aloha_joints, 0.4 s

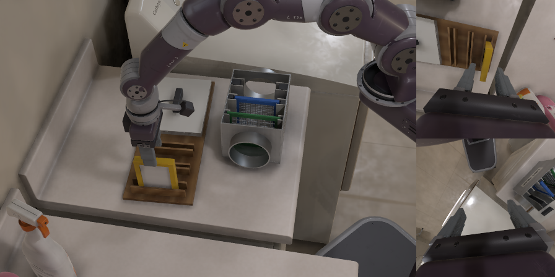R joints -42 5 15 120 0 40 42, 286 15 324, 0 0 -100, 0 100 0, 94. L joints 55 51 19 68 1 43 -11, 345 592 160, 0 -1 -100, -70 71 -1, 45. Torso joints 931. Base. Camera -406 953 1174, 53 -36 -77, -61 -79 -5
[0.958, 0.892, 0.324, 1.183, 0.009, 0.747, -0.185, 0.48, -0.731, 0.088, 0.270, 2.086, 0.001, 0.697, 0.730, 1.00, 0.931, 0.000, 0.000, 0.000]

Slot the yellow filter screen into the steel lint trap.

[0.957, 0.971, 0.349, 1.147, 0.003, 0.670, -0.179, 0.48, -0.731, 0.089, 0.270, 2.085, 0.001, 0.698, 0.731, 1.00, 0.931, 0.000, 0.000, 0.000]
